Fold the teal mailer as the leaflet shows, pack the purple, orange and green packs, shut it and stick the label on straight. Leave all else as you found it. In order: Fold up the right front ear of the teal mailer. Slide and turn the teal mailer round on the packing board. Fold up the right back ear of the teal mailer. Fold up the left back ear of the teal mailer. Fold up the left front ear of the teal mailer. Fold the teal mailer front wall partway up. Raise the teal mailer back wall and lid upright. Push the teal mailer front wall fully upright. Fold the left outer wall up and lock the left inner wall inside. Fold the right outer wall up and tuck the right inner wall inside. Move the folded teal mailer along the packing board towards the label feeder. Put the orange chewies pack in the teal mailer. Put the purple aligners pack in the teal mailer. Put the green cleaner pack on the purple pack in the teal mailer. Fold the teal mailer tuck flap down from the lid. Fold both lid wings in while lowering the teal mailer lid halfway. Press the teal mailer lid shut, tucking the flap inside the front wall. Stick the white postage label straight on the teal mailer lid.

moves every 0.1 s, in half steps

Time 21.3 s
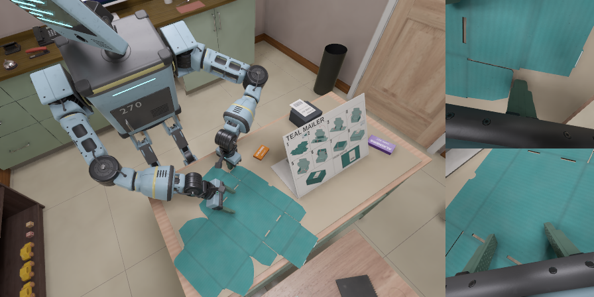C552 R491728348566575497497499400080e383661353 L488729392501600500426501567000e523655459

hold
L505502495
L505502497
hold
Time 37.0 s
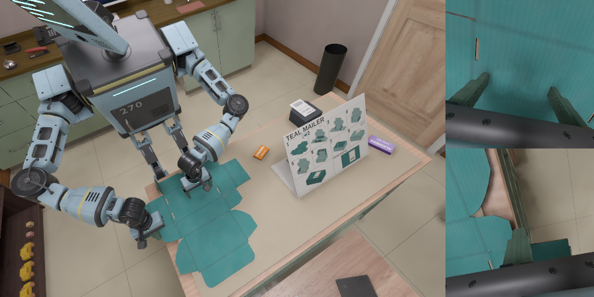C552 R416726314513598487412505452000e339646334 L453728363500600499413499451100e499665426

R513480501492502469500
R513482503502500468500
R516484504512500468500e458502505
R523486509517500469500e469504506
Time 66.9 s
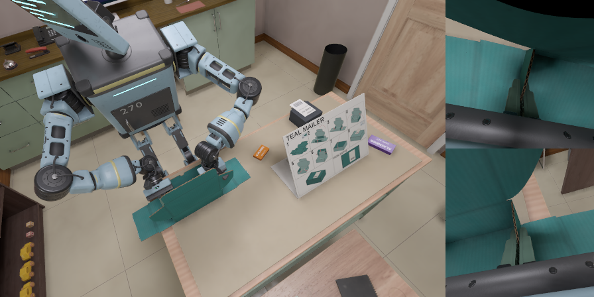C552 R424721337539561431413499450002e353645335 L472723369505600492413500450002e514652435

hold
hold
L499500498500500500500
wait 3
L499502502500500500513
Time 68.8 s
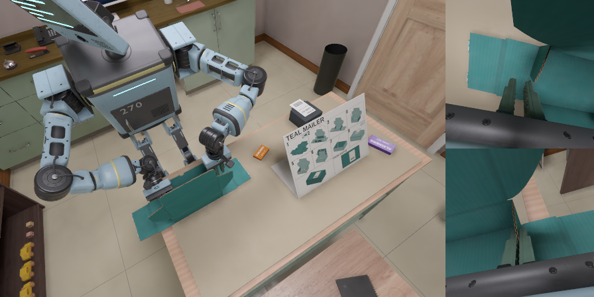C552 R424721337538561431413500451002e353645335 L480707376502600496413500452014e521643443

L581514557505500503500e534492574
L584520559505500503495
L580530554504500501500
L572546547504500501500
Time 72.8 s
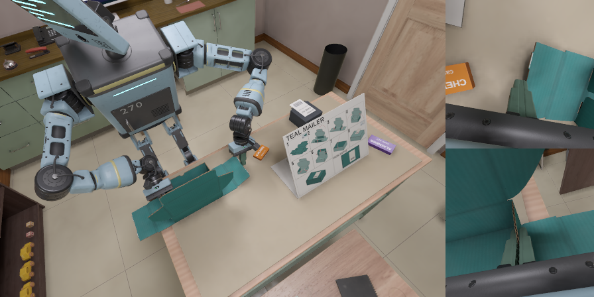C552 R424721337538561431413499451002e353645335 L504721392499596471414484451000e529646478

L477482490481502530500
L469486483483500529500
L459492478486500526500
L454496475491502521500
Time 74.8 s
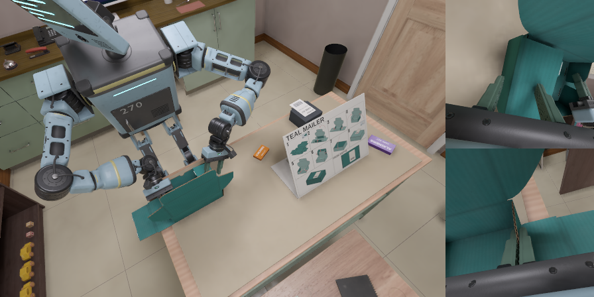C552 R424721337538561431413499452002e353645335 L468710371476587457421457456053e525651458

L483528484514500474497
L495530495515500471500
L498532499517500471500
L501530496509500473500
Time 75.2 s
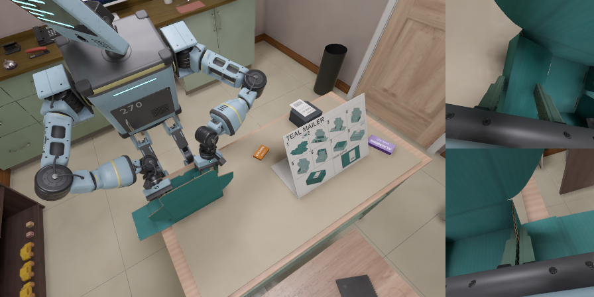C552 R424721337538561431413499452002e353645335 L466715369495595468414480452050e519652444

L506522492502498477496
L508518490499498480500
L507518488495500483495
L509522485490500484500
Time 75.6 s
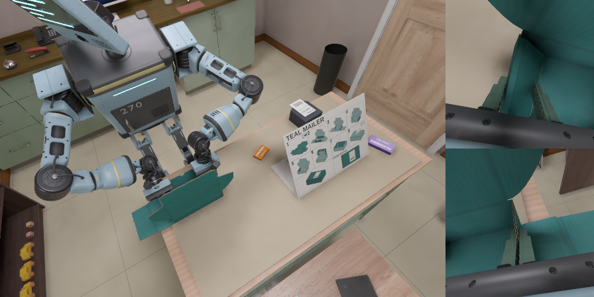C552 R424721337538561431412499452002e353645335 L468719368511594468413494451043e516653439

L508526483485500483495e490512492
L511528485483500484500e490514494
L511526485484500486482
L513516495490500492500
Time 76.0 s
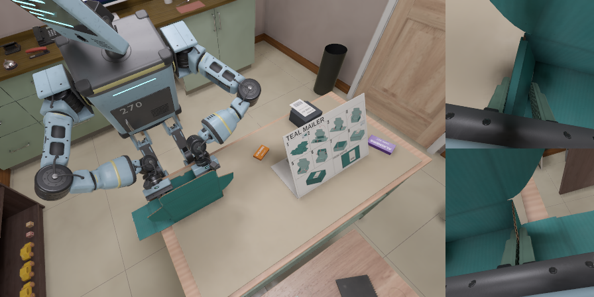C552 R424721337537561430412499452002e353645335 L471724366524588459413501451028e514656438

L506506498496500499490
L507500502498500499490
L509496502499500498490
L506496500500498500492
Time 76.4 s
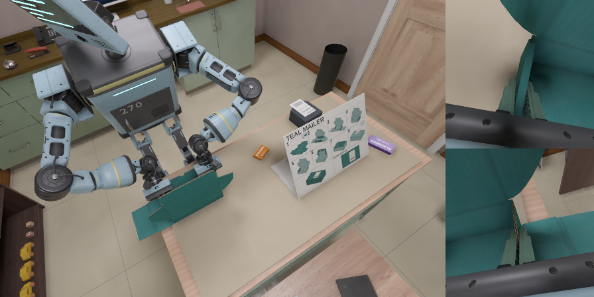C552 R424721337538561430412499452002e353645335 L472724366524587456412500452014e515656440

L504498499500498500493
L499500498500500500495
L499500498500498500495
L499500498500498500500
hold
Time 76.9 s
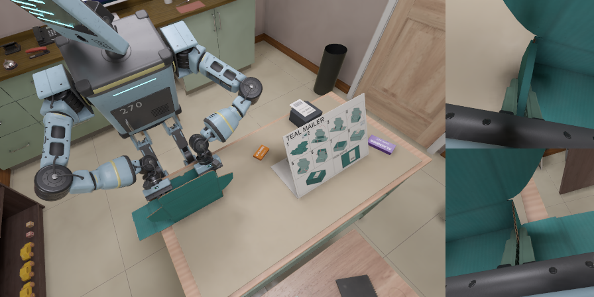C552 R424721337538561430412499452002e353645335 L473723366524587456412500452009e516656440

R500500500500500500500
hold
hold
hold
R500500500500500500500
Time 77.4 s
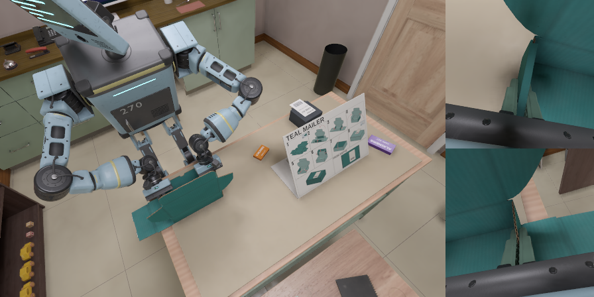C552 R423721337537562431412499452002e353645335 L473723366524587456412500452009e516656440

hold
hold
hold
R501500502500500500513
hold
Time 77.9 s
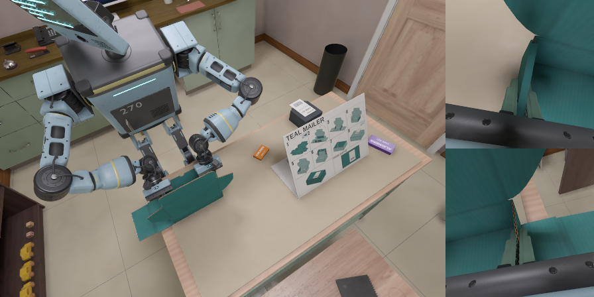C552 R424721337537562431412499452009e353645335 L473723366524587456412500452009e516656440

hold
hold
R500502500500500500515
hold
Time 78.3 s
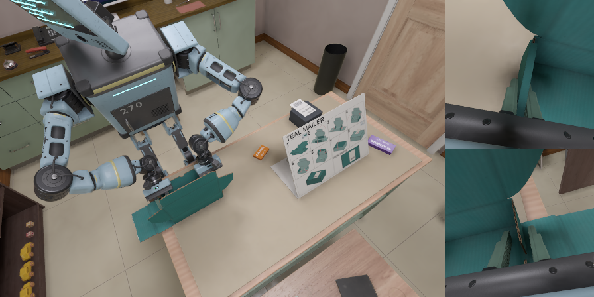C552 R424721337537562431412499452030e353645335 L473723366524587457413500451009e515656440

hold
R495486505504500501500
R489466515516498506500
R484450519526498512500e474442486
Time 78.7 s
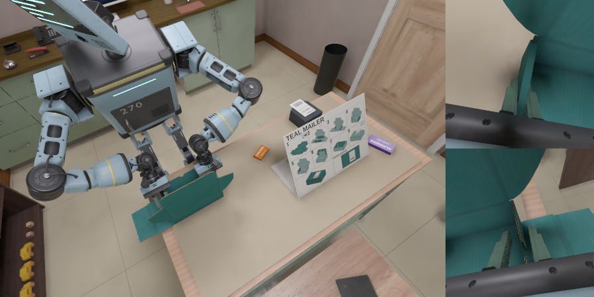C552 R422716339536568436413500451030e351642334 L473723366524587457413500451009e515656440

R481446515529500517495e474432488
R473458507532500519500e463440491
R461476494531500517494e447452495
R450496484531500517500e439464497
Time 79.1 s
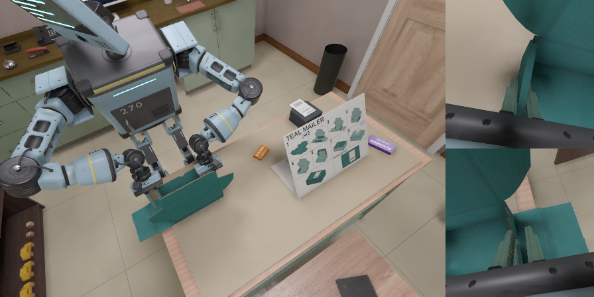C552 R415708339525585454412500452019e342629332 L473723366524587456413500451009e515656440

R444506477529498517494e438470500
R440512476529498517500e441478503
R442510474529500517495e443478504
R442510474531500517500
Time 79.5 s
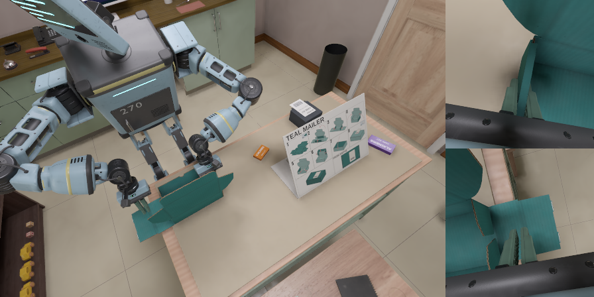C552 R402710334514596474413499451006e329624332 L473723366524587457413500451009e515656440

R440510476531500517494
R438514475529500517500
R433522472529500517500
R435540472524500512500e472514505
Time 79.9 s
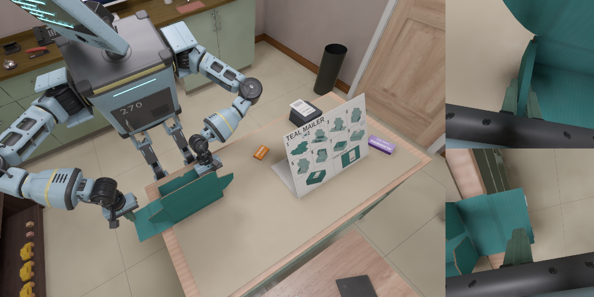C552 R388714328502600496413500451000e320624334 L473723366524587457413500451009e515656440

R443562471512500507500e483524505
R460554480
R483524492
R496508501
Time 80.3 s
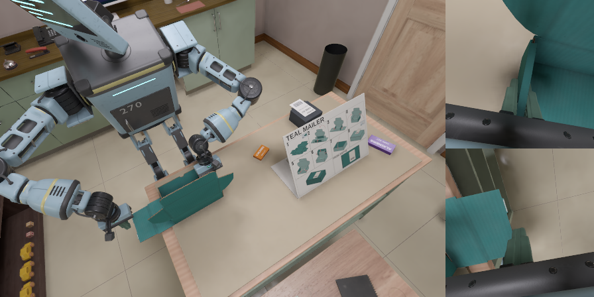C552 R381723325500600499413500451000e317628335 L473724366524587457413500451009e515656440

R502500499500500500500
hold
hold
L500502500
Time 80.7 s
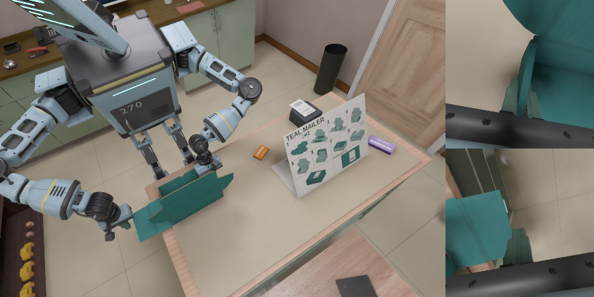C552 R382723325500600500413500451000e317628334 L473724366524587457413500451009e515656440

L500508500
L500514500
L500516500
L500522500
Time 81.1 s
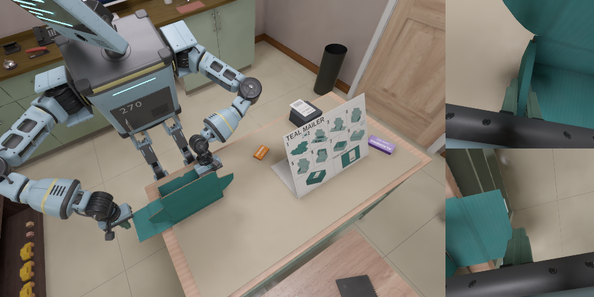C552 R382723325500600499413500451000e317628334 L473724366524587456413500451009e515656440

L501528502500500500510
L501532502500500500506
L503520497499500498500
L503516497
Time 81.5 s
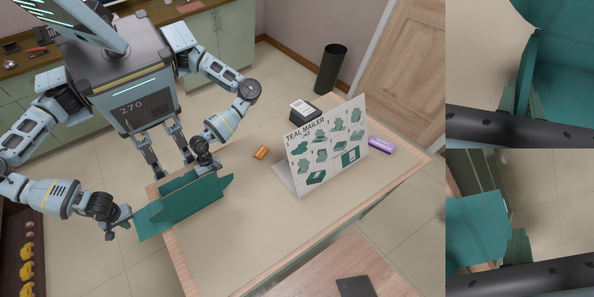C552 R381723325500600499413500451000e317628334 L472726366523587457412499452015e515657440

L505522497499498498485
L505524497
L503526497
L503530497
R501500498 L503534497
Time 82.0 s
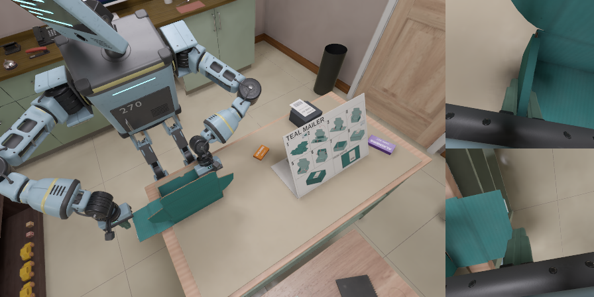C552 R381723325500600499413500451000e317628334 L473726367523587457413499452009e515657440

L503538497
hold
hold
L503540497
